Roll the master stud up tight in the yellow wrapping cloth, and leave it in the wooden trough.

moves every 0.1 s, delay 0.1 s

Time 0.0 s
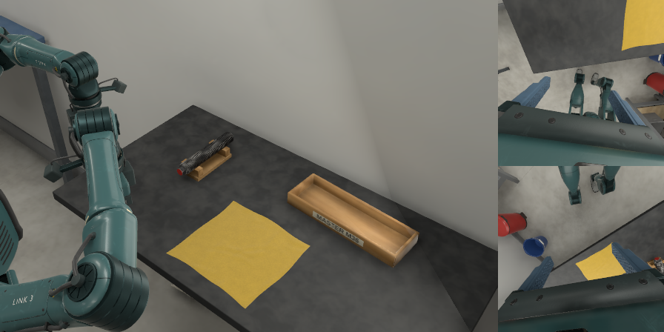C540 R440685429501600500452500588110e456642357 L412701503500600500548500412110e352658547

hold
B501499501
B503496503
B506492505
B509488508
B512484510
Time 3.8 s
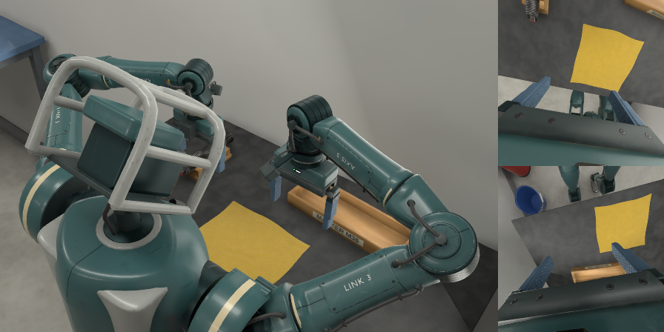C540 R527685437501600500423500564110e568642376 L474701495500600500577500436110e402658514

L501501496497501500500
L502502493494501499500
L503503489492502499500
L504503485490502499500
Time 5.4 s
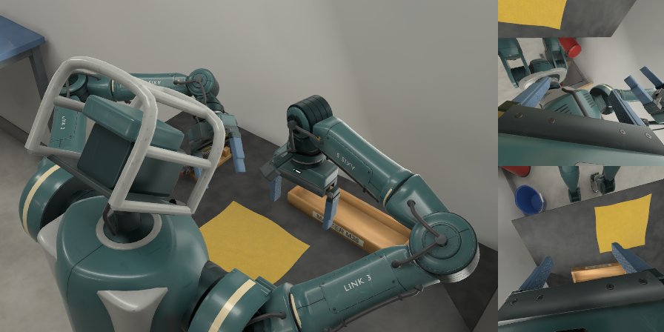C540 R527685437501600500423500564110e568643376 L490688465523549416566429477110e402672517

L528465509468486492500e498516501
L530465520467483493500e499517501
Re500498500 L531468531468481494500e497518501
L532473542468478496500e496516501
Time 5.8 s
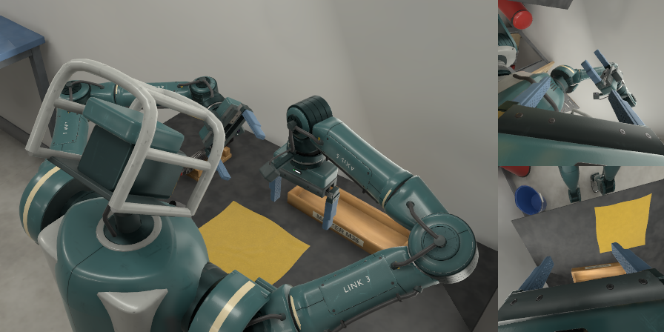C540 R527684437501600500423500564110e568642376 L502673470546502411557422527110e401678517

L531481553468476498500e496517500
L529490563468475500500e496518499
L527502571468473503500e494521498
L523514577470472507500e495517498
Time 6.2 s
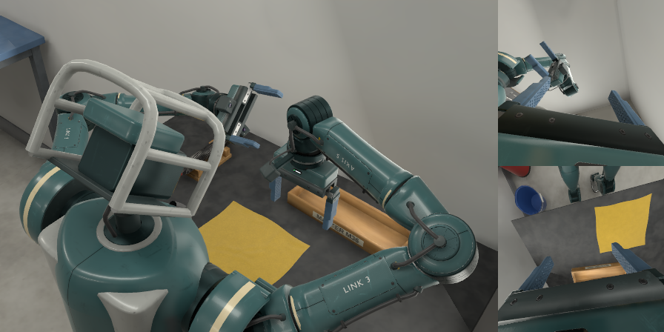C540 R527684437501600500423500564110e568642376 L515666495573465441536447576110e400686517

L518528589472469512500e491515497
L511532600478466517500e491504498
L499527602486465521500e488495498
L491521593491468522500e491491499
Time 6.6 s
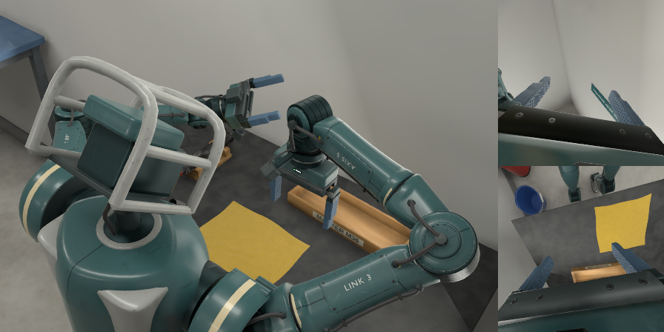C540 R527685437501600500423500564110e568642376 L521677534595469494500483598110e396688516

L491522575491473522500e499488501
L500528554489478522500
L506531538487481522500
L505530530487482521500e521496504
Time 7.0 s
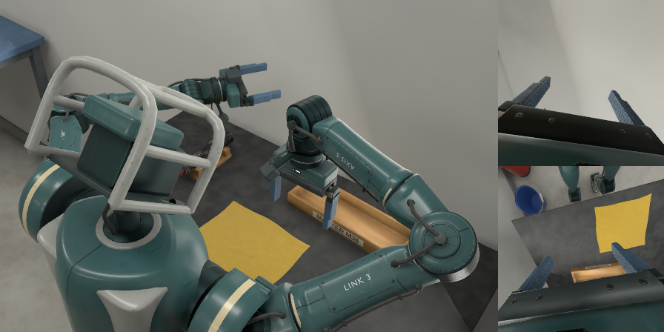C540 R527685437501600500423500564110e568642376 L520688563595503532468492594110e399685517

L500527527488481519500e520494503
L495525524488480519500
L491523521489480518500
L487519518490480517500
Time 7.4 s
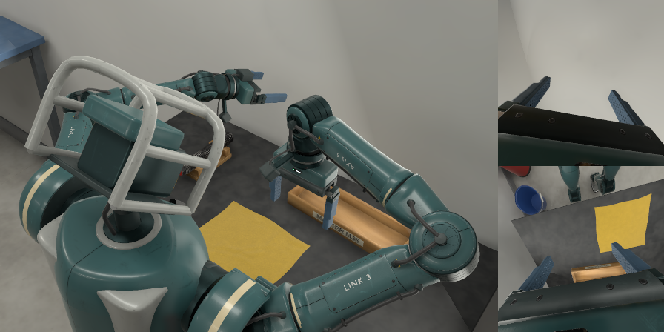C540 R527685437501600500423500564110e568642376 L519700574577536553444497583110e408681518

L483516515491480516500
L480511511492480515500
L479509508493480514500
L477508506493481513500
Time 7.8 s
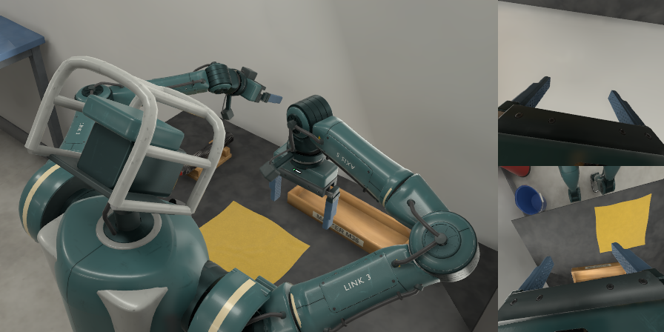C540 R527685437501600500423500564110e568642376 L513706579553556564426493567110e414678518

L472510505492483514500e513499499
L463520505487486517500e510502499
L458532502481491518500e508504500
L459534498478496517500e505508500
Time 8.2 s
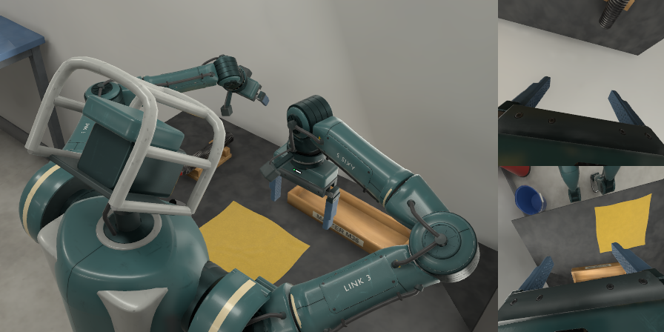C540 R527685437501600500423500564110e568643376 L498713582518577562414482548110e420678518

L464532492477500513500
L469529489477501510500
L474523487479502507500
L479519486481503505500
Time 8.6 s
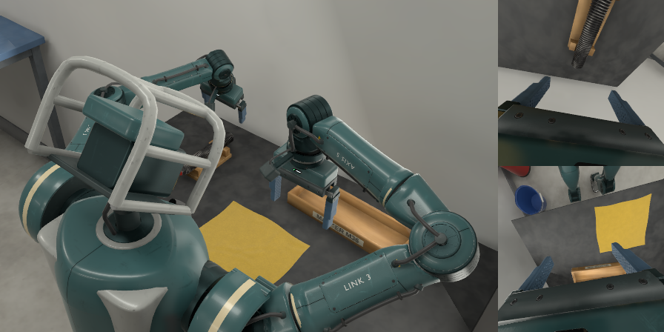C540 R527685437501600500423500564110e568642376 L484726579503595532417484553110e420681518

L482515487483504504500
L486511487485504502500
L490508489488503501500
L492506492491502500500
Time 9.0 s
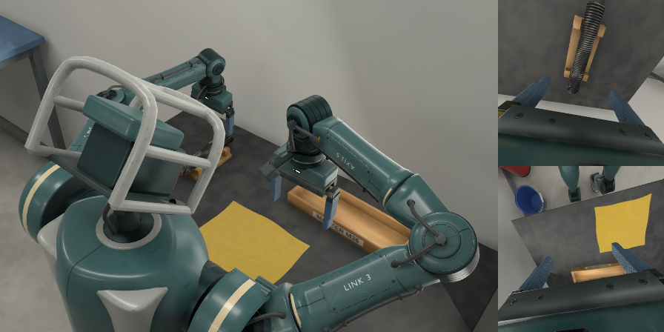C540 R527685437501600500423500564110e568642376 L477732573500600509421495561110e421683518

L494504493493502500500
L496503496496501500500
hold
L500500500499500500500
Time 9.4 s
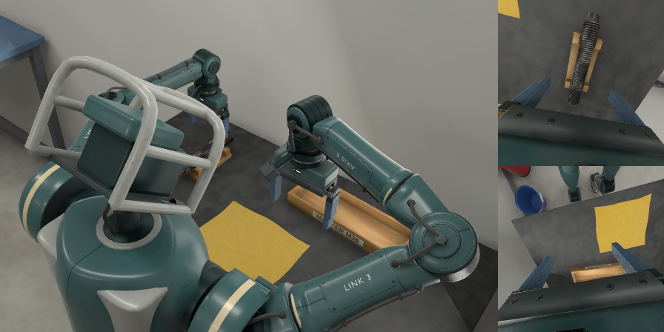C540 R527685437501600500423500564110e568642376 L474734570500600500422500563110e421684518

hold
hold
R500502500500502500460 L499505498501500500460
R501504500500505500460 L497510496
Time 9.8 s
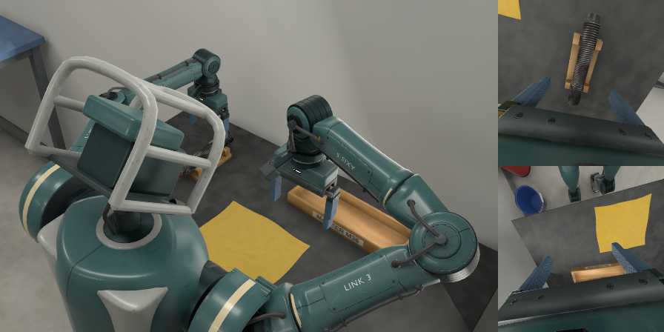C540 R527685437501600500423500564110e568642376 L475734570500600500422500563110e420684518

R502508500500509500460 L495519493
R503512501500512500460 L494526491
R504515501500515500460 L494531493500500501500
R504516500500517500462 L497530496
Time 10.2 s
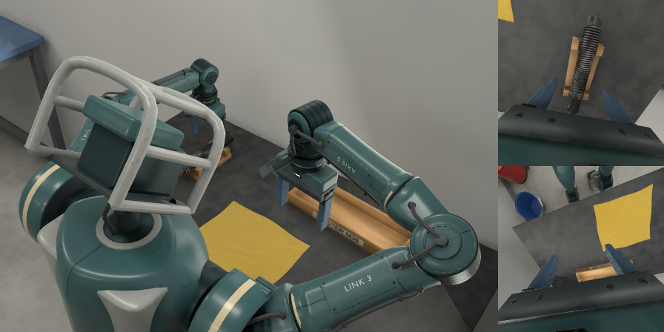C540 R528689437501600500434500575078e569644375 L472743567500600500422500563074e415689517

R503515500500516500500 L499526498
R503514500500514500500 L500521498
R502510501500510500500 L500516499
R502506500500507500500 L500512500
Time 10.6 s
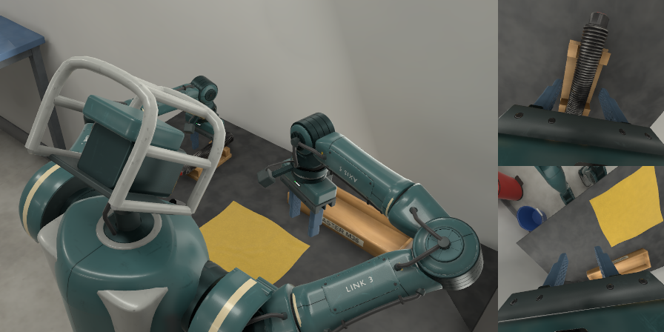C540 R529695437501600500452500588044e570645375 L472754566499600500422499563070e415693517

hold
hold
hold
L500500500
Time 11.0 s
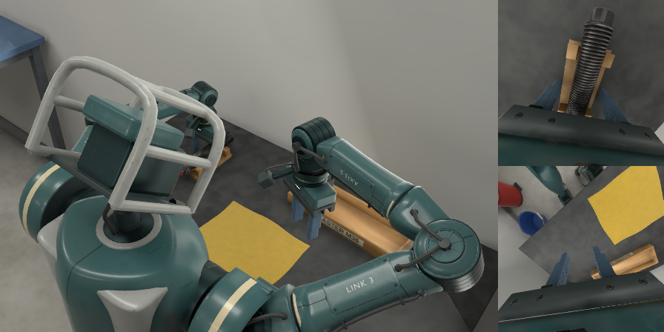C540 R530696437501600500456500590044e570645374 L472756566499600500422499563070e416694517

L500500500500500500460
L500500500500500500460
L500500500500500500460
L500500500500500500460
L500500500500500500460
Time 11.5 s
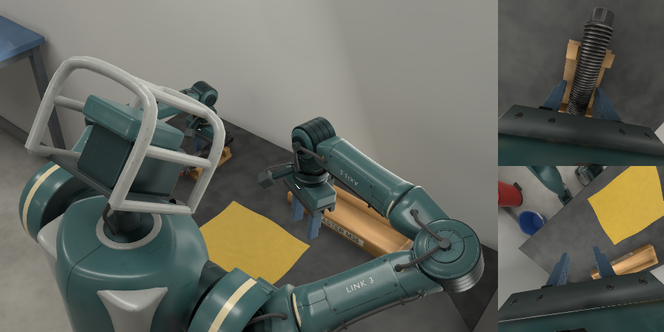C540 R530696437501600500456500590044e570645374 L472756566500600501422499563044e416694517

L500500500500500500460
hold
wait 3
R500502500500501500500 L500494500
R499504500500503500500 L500486499
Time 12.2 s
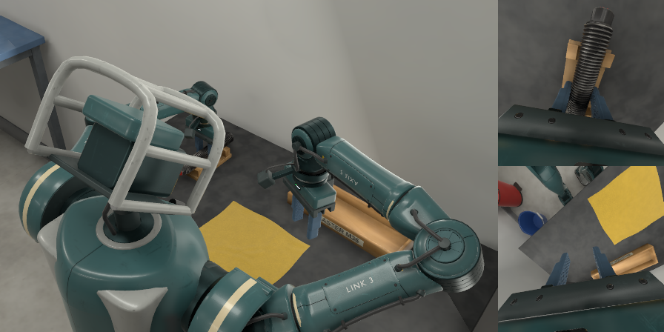C540 R530696437501600500456500590044e570645374 L472756566499600501422499563035e415694517

R499508500500505500500e499498500 L502474493500498500500
R498511499500507500500 L505465486501495499500
R498515498500510500500 L507472476501489499500e487488502
R498518499500512500500 L508480470500484499500
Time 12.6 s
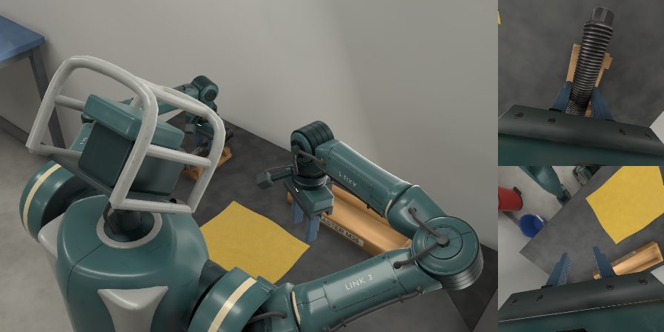C540 R529700438501600500464500593044e570645375 L473748562499600501419499559035e411691517

R499520500500513500500 L509489464500482500500
R498521499500514500500 L510492462501482500500
R498521499501514500500 L510496460500481500500
R498520499501514500500 L509496461500481500500
